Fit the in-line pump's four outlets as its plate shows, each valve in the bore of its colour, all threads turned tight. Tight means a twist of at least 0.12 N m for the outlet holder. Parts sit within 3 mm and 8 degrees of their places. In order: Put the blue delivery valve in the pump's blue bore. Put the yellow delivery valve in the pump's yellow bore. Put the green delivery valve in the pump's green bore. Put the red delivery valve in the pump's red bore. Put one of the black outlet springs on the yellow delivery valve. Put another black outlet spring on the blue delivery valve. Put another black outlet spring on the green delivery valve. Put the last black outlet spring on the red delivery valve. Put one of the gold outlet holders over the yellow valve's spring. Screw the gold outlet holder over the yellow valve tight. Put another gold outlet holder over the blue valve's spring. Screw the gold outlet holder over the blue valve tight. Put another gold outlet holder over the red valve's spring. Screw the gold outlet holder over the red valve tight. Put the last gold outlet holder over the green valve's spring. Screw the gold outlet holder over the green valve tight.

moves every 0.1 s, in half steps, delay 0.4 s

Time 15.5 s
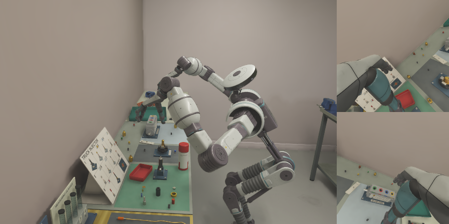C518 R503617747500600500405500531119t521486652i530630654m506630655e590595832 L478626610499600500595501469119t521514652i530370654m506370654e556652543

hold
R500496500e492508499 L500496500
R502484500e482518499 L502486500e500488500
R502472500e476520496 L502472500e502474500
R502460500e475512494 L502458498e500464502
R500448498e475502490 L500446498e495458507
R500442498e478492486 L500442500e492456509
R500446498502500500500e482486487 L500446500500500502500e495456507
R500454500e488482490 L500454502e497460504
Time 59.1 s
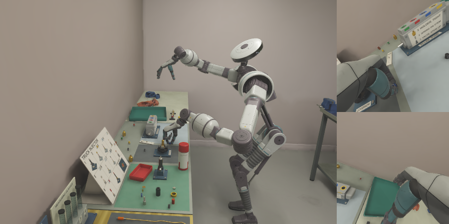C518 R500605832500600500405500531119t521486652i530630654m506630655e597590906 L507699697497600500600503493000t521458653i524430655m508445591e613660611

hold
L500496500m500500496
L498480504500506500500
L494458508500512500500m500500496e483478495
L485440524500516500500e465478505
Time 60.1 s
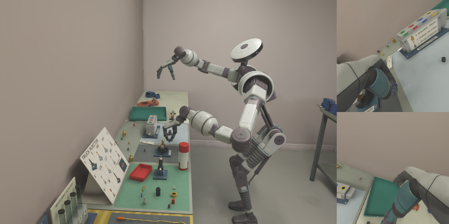C518 R500605832500600500405500531119t521486652i530630654m506630655e597590906 L505692699497600500599503486000t521457653i525430655m509446579e610657611

L451456592500520500500
L451458592502520501500
L451458592502520501500
L453458593500520500500e429482574
L453460593499520502500e430478574
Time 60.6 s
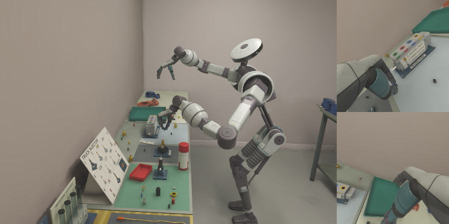C518 R500605832500600501405500531119t521486652i530630654m506630655e597590906 L495677718498600501595502468000t521457653i525430655m509445579e591659625

L451460592501520503500
L453468593502522501500
L451474592502522501500
L457496584502520501500
L466518568501520503500
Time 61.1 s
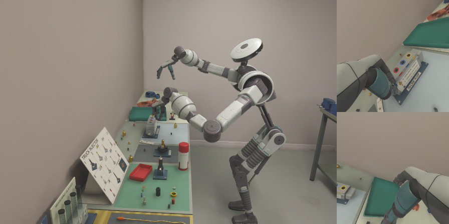C518 R500605832500600501405500531119t521486652i530630654m506630655e597590906 L483666742498600501588502452000t521457653i525430655m509445579e571656645

L480534541501520503500
L491538516501518503500
L497526501502512501500
hold
hold
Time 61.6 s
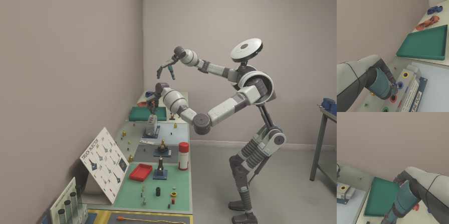C518 R500606832500600500405500531119t521486652i530630654m506630655e597590906 L472663764499600502577502437000t521457653i525430655m509445579e559652664

hold
hold
L501504498
L501508498
L501508498
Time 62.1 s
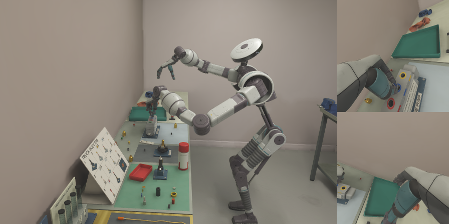C518 R500605832500600500405500531119t521486652i530630654m506630655e597590906 L470668766498600502571503430000t521457653i525430655m509445579e559654666

L500506500
L500506500t502491497
L500508500
L500508500
L500506500
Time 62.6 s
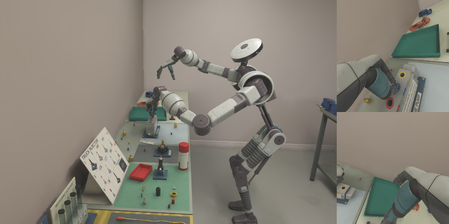C518 R500605832500600500405500531119t521486652i530630654m506630655e597590906 L471669766498600502571503430000t521457653i525430655m509445579e560654666

L500506500
L500506500
hold
hold
hold
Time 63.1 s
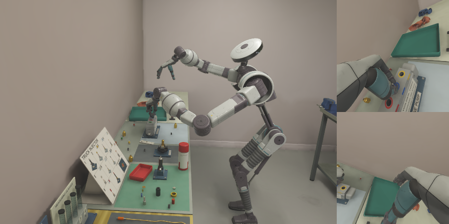C518 R500605832500600500405500531119t521486652i530630654m506630655e597590906 L471671766498600502571503430000t522457653i525430655m509445579e560655666

Lt500495499i500504499
Lt499500500i500501500
Lt500501500i500499500
hold
Lt500501500i500499500
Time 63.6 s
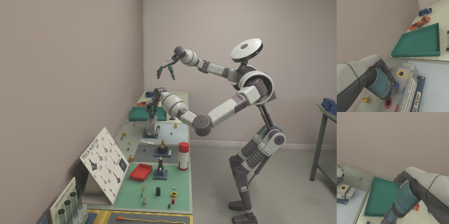C518 R500605832500600500405500531119t521486652i530630654m506630655e597590906 L471672766498600502571503430000t522457653i525430655m509445579e560656666

hold
Lt500506500i499495500m500500501
Lt500511500i498488499m500500502
Lt500513500i498488499m500501509
Lt500511500i499493500m500501506
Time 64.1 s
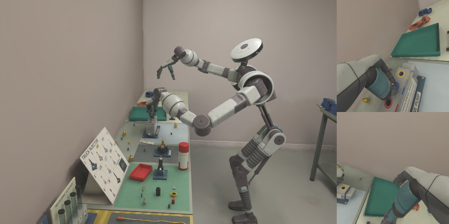C518 R500605832500600500405500531119t521486652i530630654m506630655e597590906 L471672766498600502571503430002t522459653i525428655m509445579e560656666

Lt500508500m500503506
Lm500502505
L500488500t500502500m500501504
L500466500500498500500t500500501
L489450484500492500500t500496501m500499502
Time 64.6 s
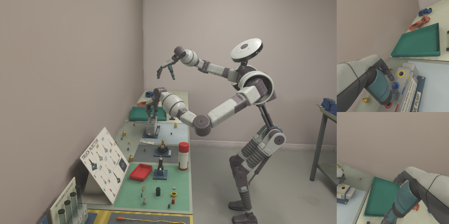C518 R500605832500600500405500531119t521486652i530630654m506630655e597590906 L471672766498600502571503430022t521472653i523415655m509446586e560656666

L475448457500484500500t500494500m500499502
L458470427498476499500t500494500m500499502e498472469
L447498407498474499500m500499502
L441520400500476500500m500499501
L443536401500476500500
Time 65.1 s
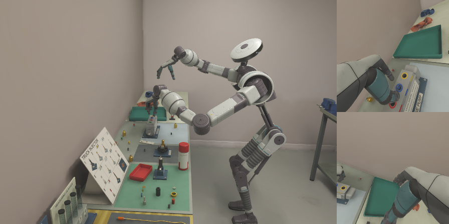C518 R500605832500600500405500531119t521486652i530630654m506630655e597590906 L469665764498600502574503433022t521473654i523415655m509447591e559653666

L444538404499476502500
L444540404499476502500
L445540402499476502500
L444542404499476502500
L444544404499476502500e507496484
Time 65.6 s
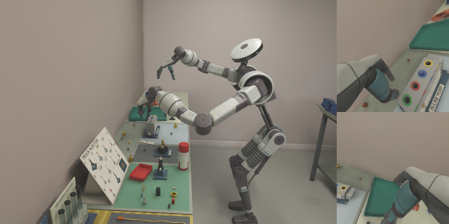C518 R500606832500600500405500531119t521486652i530630654m506630655e597590906 L456667741498600502586502450017t522468653i523415655m509446593e561650657

L444546404499474502500e504494486
L448544410499474502500
L454548421497476501500
L464546438497476501500
L476542461499476502500
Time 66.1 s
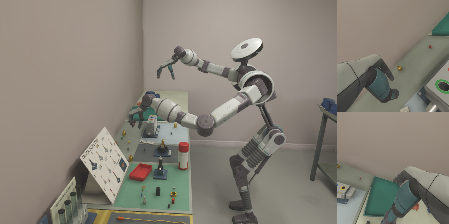C518 R500605832500600500405500531119t521486652i530630654m506630655e597590906 L443676718498600501594502467017t522468653i523415655m509446593e564651653

L486530481499480502500
hold
L500504500
hold
hold
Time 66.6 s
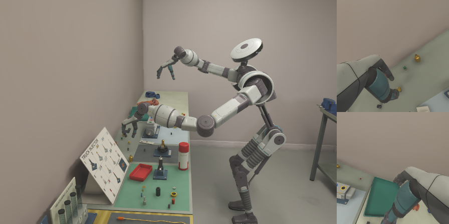C518 R500606832500600500405500531119t521486652i530630654m506630655e597590906 L432689699498600501599502490017t522468653i523415655m509446593e564651653

L500510500
L500522500
L500530500
L498530499
L498526499
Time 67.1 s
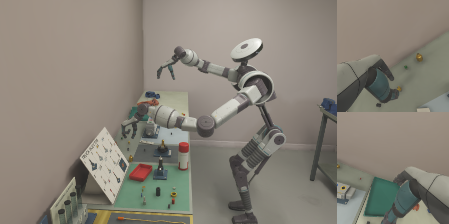C518 R500605832500600500405500531119t521486652i530630654m506630655e597590906 L432690699497600500600503493017t522468653i523415655m509446593e564652653

L500522500
L500518500
L500514500
L500508500
hold
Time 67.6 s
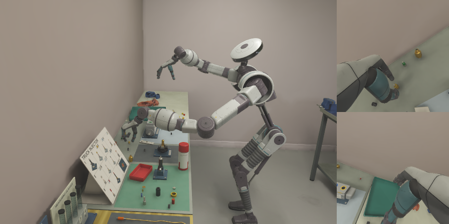C518 R500605832500600500405500531119t521486652i530630654m506630655e597590906 L432697699498600500600502493017t522468653i523415655m509446593e565655654

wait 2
Lt500496500i500503500
L501500503t500495500i501505500
Lt500495500
Lt500495500i501505500
Lt500495500i500505500
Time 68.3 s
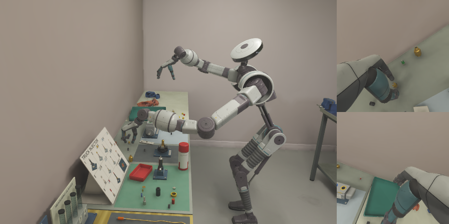C518 R500605832500600500405500531119t521486652i530630654m506630655e597590906 L432699699497600500600503493017t522468653i523415655m509446593e565656655

Lt500495500i500505500
Lt499495500i500505500
Lt499495500i500505500
Lt500495500i501505500
Lt500498499i500502499
